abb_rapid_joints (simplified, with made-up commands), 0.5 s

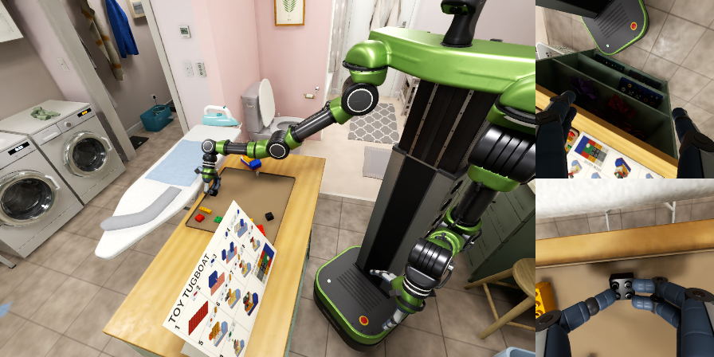R joints 47 45 43 41 -86 92, 574 -633 24, 1 2 -100, -77 -64 -2, 18, tips 0 -19 129, 12 17 130, -12 15 130. L joints 6 -16 142 -8 -101 -128, 360 211 105, 4 -40 -92, 56 77 -31, 126, tips 0 75 145, 12 -74 147, -12 -74 147. Torso joints 641. Base. Camera 787 325 880, -37 -66 -65, -84 54 -6
T_ROB_R: MoveAbsJ [46.7,45.0,43.3,41.4,-86.5,92.0], v10, fine, tool0;
T_ROB_R: g_MoveTo 18.0;
T_ROB_R: Set_thumb [0.0,-18.8,128.9];
T_ROB_R: Set_index [11.5,17.4,130.0];
T_ROB_R: Set_middle [-11.5,15.2,130.5];
T_ROB_L: MoveAbsJ [6.3,-16.4,142.0,-8.5,-101.0,-128.4], v10, fine, tool0;
T_ROB_L: g_MoveTo 126.1;
T_ROB_L: Set_thumb [0.0,75.2,145.4];
T_ROB_L: Set_index [11.5,-74.1,146.5];
T_ROB_L: Set_middle [-11.5,-74.1,146.5];
Set_torso [641.4];
Set_base [0.0,0.0,0.0];

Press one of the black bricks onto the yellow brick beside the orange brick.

T_ROB_R: MoveAbsJ [46.7,44.4,48.1,41.4,-89.6,94.7], v40, fine, tool0;
T_ROB_R: g_MoveTo 13.1;
T_ROB_R: Set_thumb [0.0,-16.6,128.8];
T_ROB_R: Set_index [11.5,11.1,131.0];
T_ROB_R: Set_middle [-11.5,12.5,130.1];
